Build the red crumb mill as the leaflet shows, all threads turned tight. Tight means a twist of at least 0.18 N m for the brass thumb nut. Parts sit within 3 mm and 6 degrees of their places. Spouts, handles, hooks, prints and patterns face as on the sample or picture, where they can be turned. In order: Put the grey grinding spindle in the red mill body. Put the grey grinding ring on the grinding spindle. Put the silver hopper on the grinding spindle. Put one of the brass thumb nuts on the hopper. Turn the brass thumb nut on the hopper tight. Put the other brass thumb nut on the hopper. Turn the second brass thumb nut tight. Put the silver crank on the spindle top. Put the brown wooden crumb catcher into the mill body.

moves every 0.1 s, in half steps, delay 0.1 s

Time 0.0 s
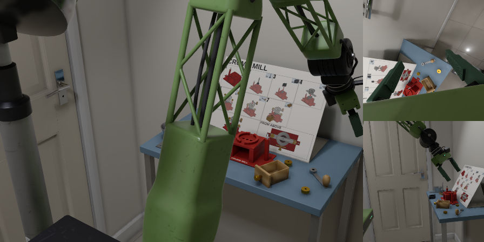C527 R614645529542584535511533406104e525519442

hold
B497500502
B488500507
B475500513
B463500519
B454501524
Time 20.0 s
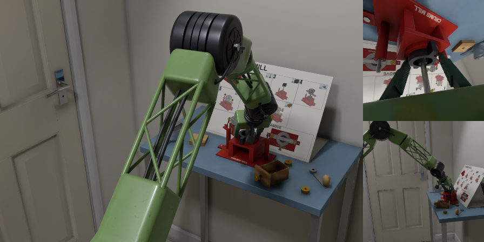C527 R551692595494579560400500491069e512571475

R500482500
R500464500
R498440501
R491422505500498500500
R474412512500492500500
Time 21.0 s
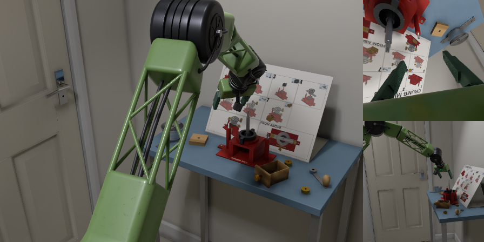C527 R533667604483579559404500473097e503563471

R403532545502474501500
R404540544502474501500
R408546543502474501500
R410550542502474501500
R410552542502474501500
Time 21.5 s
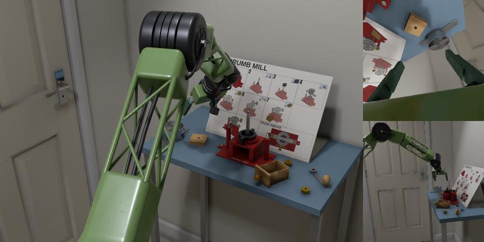C527 R507677616468578555414500450104e495572483

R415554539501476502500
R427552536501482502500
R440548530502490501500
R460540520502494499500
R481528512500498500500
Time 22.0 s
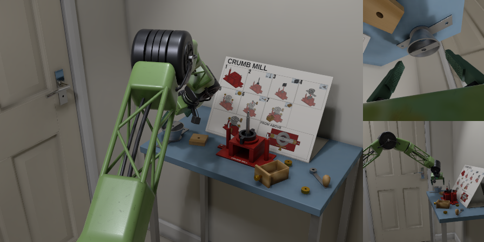C527 R486691625459577549423500436104e488585496

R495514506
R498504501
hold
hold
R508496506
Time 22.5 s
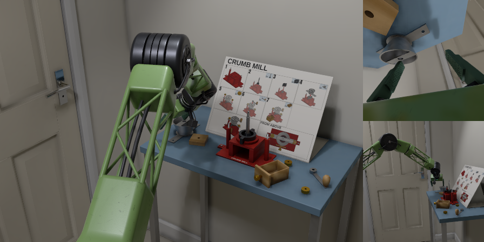C527 R485694626459577549423500436104e487588498

R518490513
R533488522
R541488528
R540494532
R534502532
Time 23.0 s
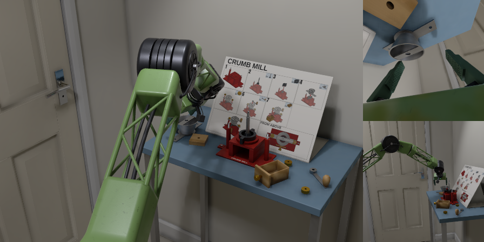C527 R493691632459577549423500436104e491592499

R519510522502502499500
R505516511
R499510504
R501504502500500500500
hold
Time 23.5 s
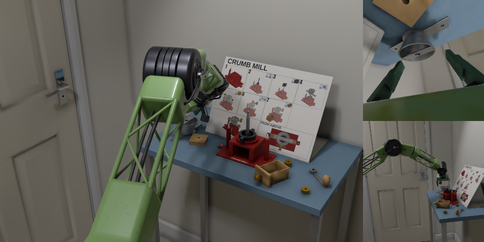C527 R496694636459577550423500436104e493598503

hold
R506506507
R510512514
R506526515
R499532513
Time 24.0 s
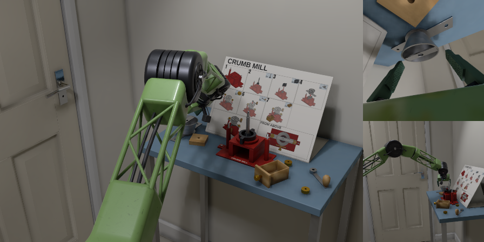C527 R497695638459577550423500436104e494600504

R498528509
R497520505
hold
hold
R500500500500500500476
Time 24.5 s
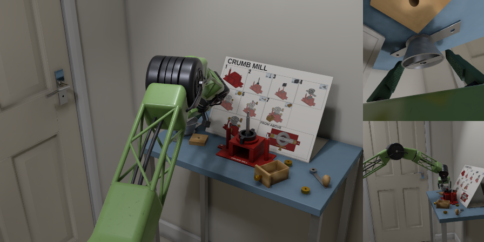C527 R497701639459577550423500436104e494605506

R500502500
hold
hold
hold
hold
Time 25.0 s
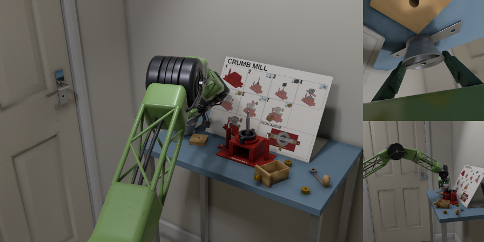C527 R497701639459577550423500436088e494605506

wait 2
R500484500
R500466500
R501440498
R505422496500504500500
R512406492500514500500
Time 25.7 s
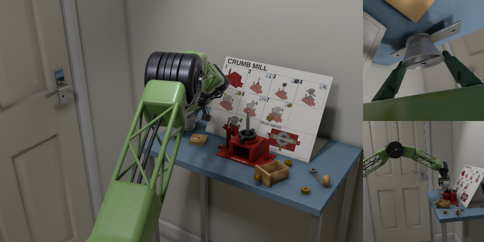C527 R497692639459577550423500437088e494602505

R519406488500522500500
R525418485500530500500
R530434483500534500500
R532444480500536500500
R535450475500536500500
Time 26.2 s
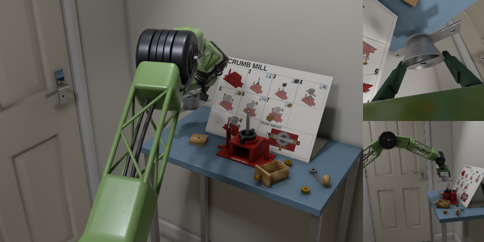C527 R503670635473577558409500458088e491585495

R538454472500536500500
R542456471500536500500
R543462467500536500500
R544464464500536500500
R546466464500534500500
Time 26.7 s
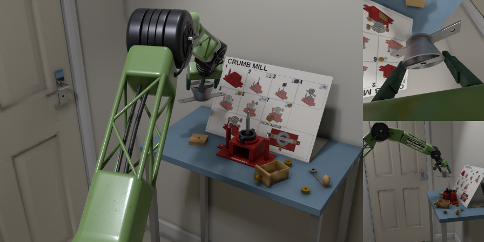C527 R514659627494576564400500492088e489571484

R546472464499534498500
R544474464499534498500
R542478465500532500500
R544482464500530500500
R544484464500530500500
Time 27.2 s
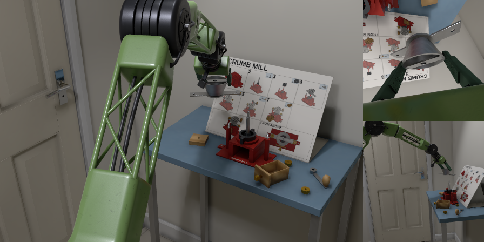C527 R527651618515576563403500523088e487562475

R542486465500530500500
R541488463500530500500
R545492460500532500500
R547496460500534500500
R548502457500534500500
